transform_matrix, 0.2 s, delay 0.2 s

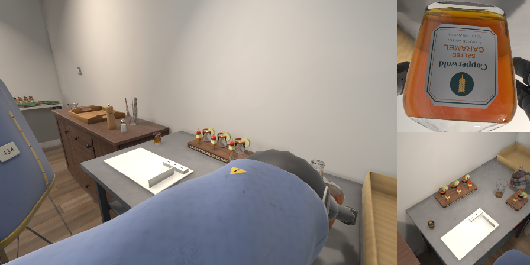R 913 -433 97, 73 43 -53, -52 86 -1, 115, tips 0 -72 177, 15 65 178, -15 67 178. Base. Camera 529 -701 401, 31 90 -32, 95 -32 1
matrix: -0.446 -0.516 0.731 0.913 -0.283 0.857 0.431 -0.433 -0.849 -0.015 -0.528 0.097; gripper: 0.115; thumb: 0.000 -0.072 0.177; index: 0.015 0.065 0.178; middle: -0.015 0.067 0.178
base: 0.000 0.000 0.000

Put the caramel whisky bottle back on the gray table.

matrix: -0.450 -0.516 0.729 0.913 -0.284 0.857 0.431 -0.433 -0.847 -0.013 -0.532 0.085; gripper: 0.100; thumb: 0.000 -0.046 0.178; index: 0.015 0.047 0.178; middle: -0.015 0.047 0.179
